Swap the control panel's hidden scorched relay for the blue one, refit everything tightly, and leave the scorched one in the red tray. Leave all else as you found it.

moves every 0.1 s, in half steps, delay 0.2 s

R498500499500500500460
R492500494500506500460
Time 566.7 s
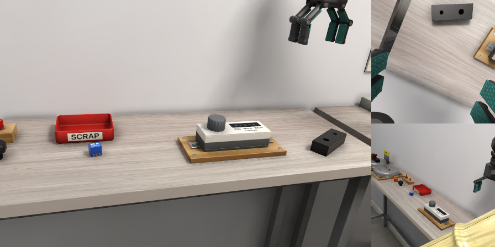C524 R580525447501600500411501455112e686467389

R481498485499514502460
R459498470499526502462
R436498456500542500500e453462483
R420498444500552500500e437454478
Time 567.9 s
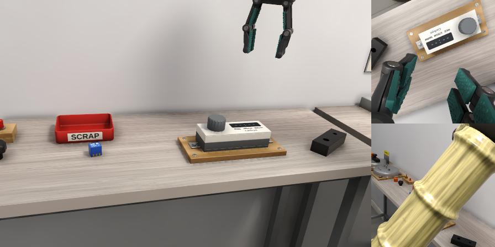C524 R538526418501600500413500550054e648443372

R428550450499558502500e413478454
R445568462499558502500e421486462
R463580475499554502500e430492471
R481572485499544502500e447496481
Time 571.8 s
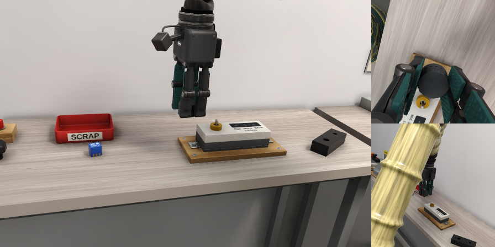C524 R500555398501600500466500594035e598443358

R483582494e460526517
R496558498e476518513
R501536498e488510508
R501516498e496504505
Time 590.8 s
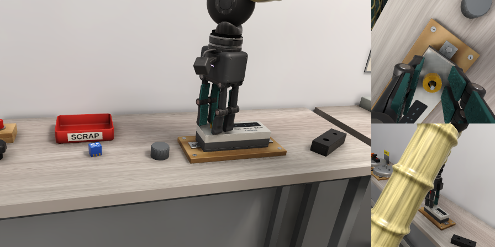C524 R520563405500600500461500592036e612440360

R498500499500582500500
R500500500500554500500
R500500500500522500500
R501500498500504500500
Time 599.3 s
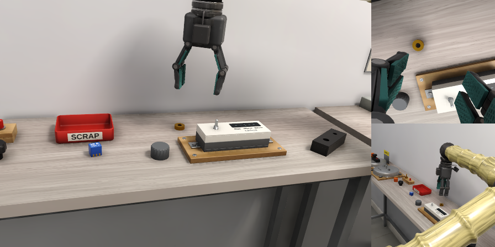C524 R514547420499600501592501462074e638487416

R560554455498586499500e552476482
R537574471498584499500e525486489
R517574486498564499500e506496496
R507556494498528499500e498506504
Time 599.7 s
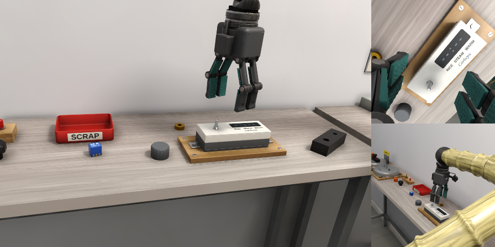C524 R529555409500600501548501412074e649481412

R501534498e497510507
R500520500500500500500
R500510500
hold
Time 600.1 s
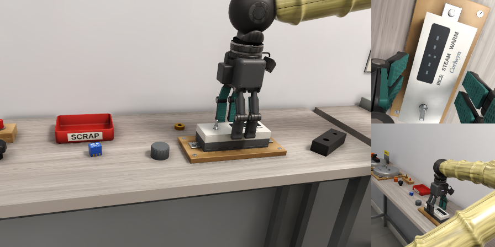C524 R530566408500600500529500404074e649482413

R498500499500500500481
R498500499
hold
hold
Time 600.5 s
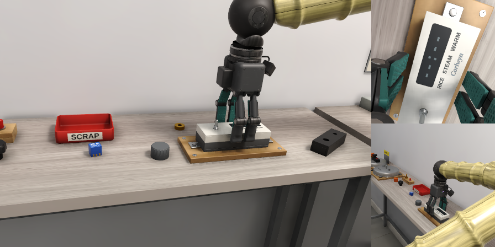C524 R530567408500600501528501404071e649483413

hold
hold
R501500498500500500497
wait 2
R501484498
R501468498
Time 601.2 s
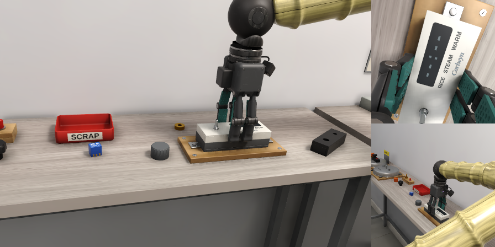C524 R530567408500600501528501404057e649482413

R501454498
R498446504e506490492
R496442523
R497446547
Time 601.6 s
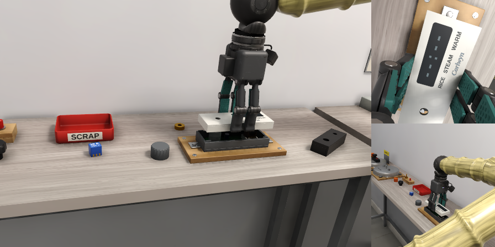C524 R530558408500600501528501404057e650480411

R493462574
R491486593e489520515
R491514599e485532524
R491538593500500500500e482536525
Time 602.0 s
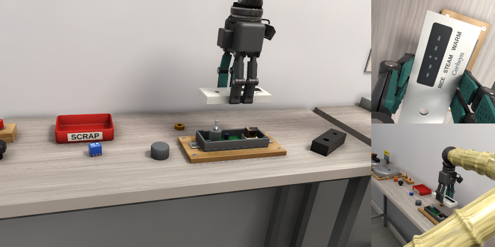C524 R529550423500600500528500404057e649481411

R493564569e484538526
R497586547e488540526
R499588526e492536523
R500578511e494530517
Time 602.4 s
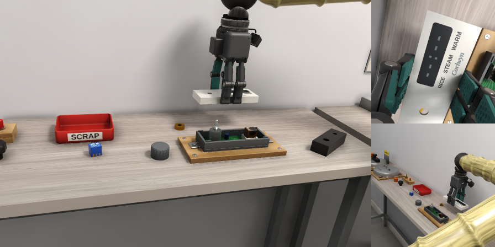C524 R528563439500600500529500404057e646489417

R499554502e495520511
R498534499
R500514500
R501504498
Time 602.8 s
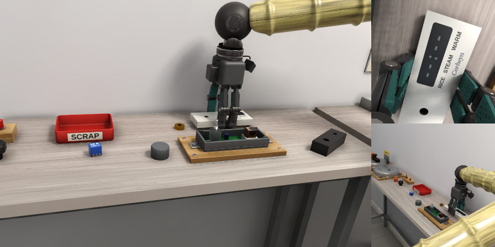C524 R527575441500600500529500404057e645494420

hold
hold
R500502500500500500517
hold
hold
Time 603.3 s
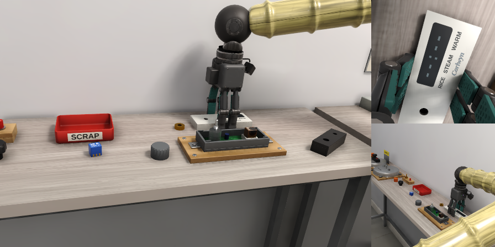C524 R528576441500600500529500404057e645494420

hold
R499496497
R498484499
R501466498500500500460
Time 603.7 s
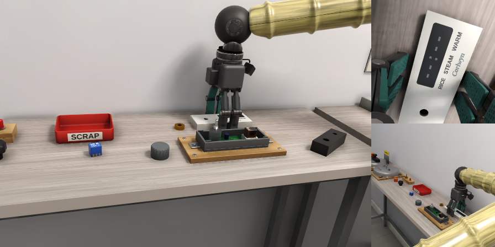C524 R528576441500600500529500404075e645494420

R506438487500500500460e511476485
R512420473500500500460e520468480
R525430443500500500467e535464476
R536452415e546466475
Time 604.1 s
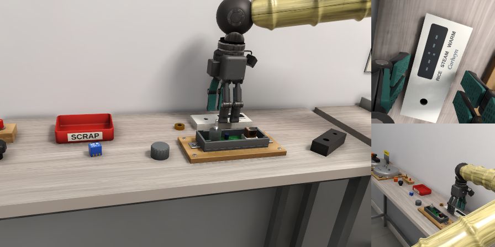C524 R528566439500600500528500404049e648489417

R544478402e550474477
R545494404e548482480
R534504425e534490487
R520506450e519494493
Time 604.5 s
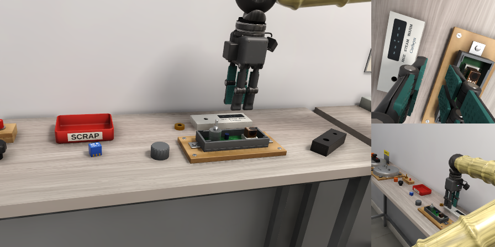C524 R537557421500600501528501404028e659483412

R509506475
hold
hold
hold
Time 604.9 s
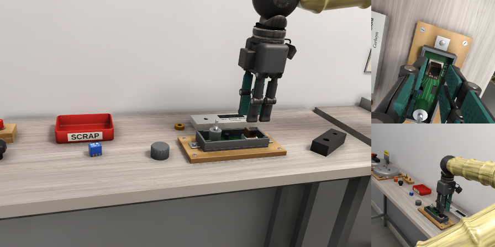C524 R541558412500600501528501404028e661482411

R497514497
R495528496
R496532498
R498528499
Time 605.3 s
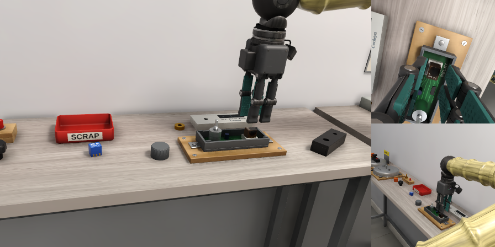C524 R541560411500600500528500404028e660483411

R499522497
R500514500
R500506500e500508504
hold
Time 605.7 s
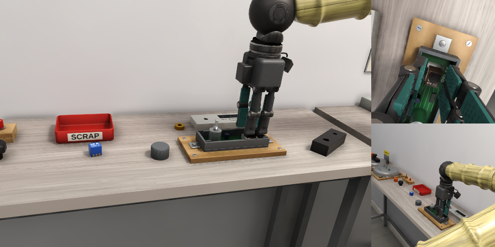C524 R540566411500600500528500404028e660484412

hold
R500500500500500500490
R500500500500500500472
hold
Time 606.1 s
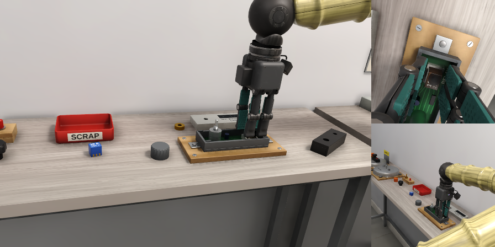C524 R541566411500600500528500404028e660485413

hold
hold
hold
R498478499
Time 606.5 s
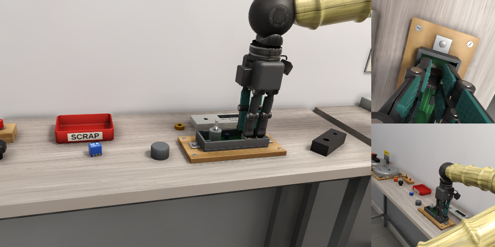C524 R541566411500600500528500404017e660485413

R496454500
R483432499e488478488
R461430500e467478492
R427450502e430478495
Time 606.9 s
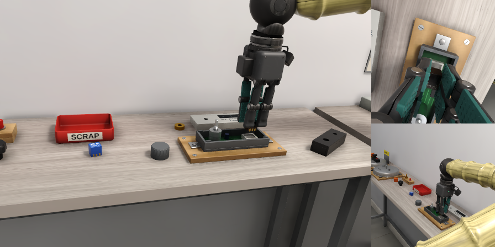C524 R539558411500600500528500404017e659481411

R400472503e402484498
R388490504e391492499
R388498504e391498499
R388500504e392504497
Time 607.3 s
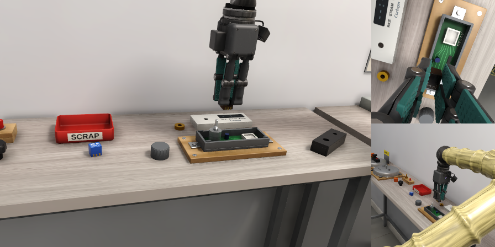C524 R519550412501600500528499404017e640478410

R386500504e391508493
R386502504e390512490
R388500504e392516486
R388502504e392520482
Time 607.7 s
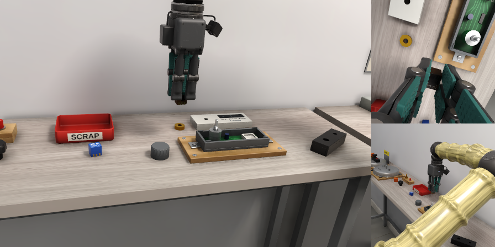C524 R494550413501600499528499404017e615479409

R387502506e390526477
R387502506e390530472
R388502504502502501500e389534468
R391512503e392542467
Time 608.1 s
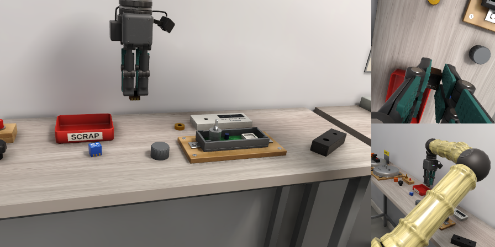C524 R470550414501600499529499404017e590485404

R402524504
R435534504
R471534502
R493520501
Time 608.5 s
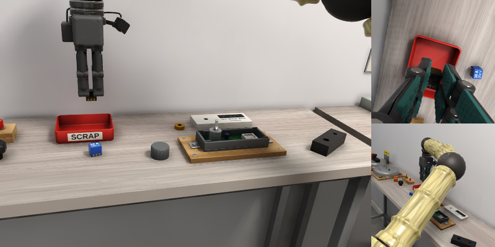C524 R449555415501600500528499404017e569494397

hold
hold
hold
R503516497500498500500
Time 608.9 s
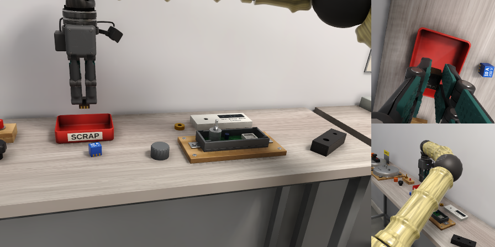C524 R448557415500600500528500404017e568495397

R503536493
R502556495
R501562498e503526517
R500548500
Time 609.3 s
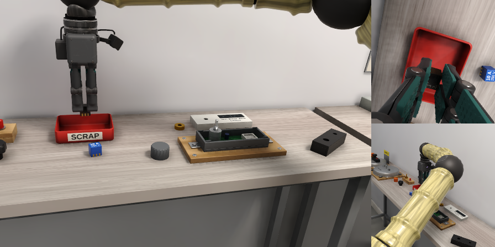C524 R449565414500600500529500404017e569497398

R500528500
R501510498
hold
hold
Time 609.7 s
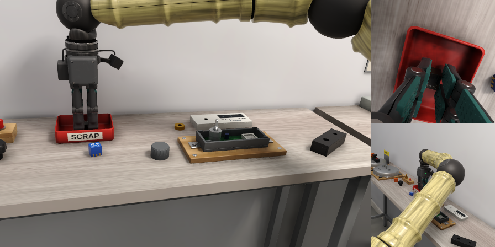C524 R449572414500600500529500404017e569500400

R499502502
R500504500
R500504500
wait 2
R500504500500500500512
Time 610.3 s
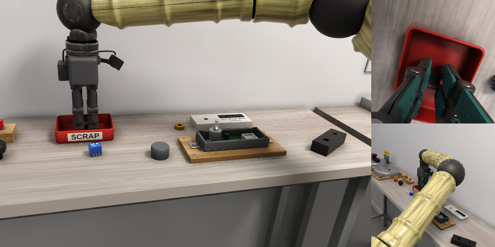C524 R449572414500600500529500404017e569500400

hold
hold
hold
R500490500
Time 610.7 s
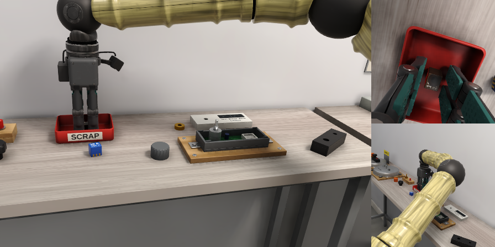C524 R449573414500600500529500404029e569500401

R500476500
R503458493500496500507
R507440484500490500500
R518440464500484500500e523468497
